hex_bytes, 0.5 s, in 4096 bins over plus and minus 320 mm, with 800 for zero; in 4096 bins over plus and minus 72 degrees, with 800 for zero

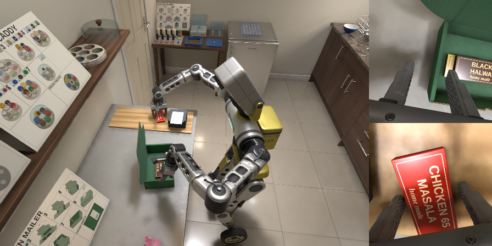R -178 1130 1203, 0 100 0, -97 0 -23, 75. L -114 1000 630, -39 92 -2, -5 0 100, 44. Base. Camera 1156, 0 71 71, 100 0 0

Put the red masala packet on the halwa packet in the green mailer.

80080080080080080093D80080080080080080099A800800800
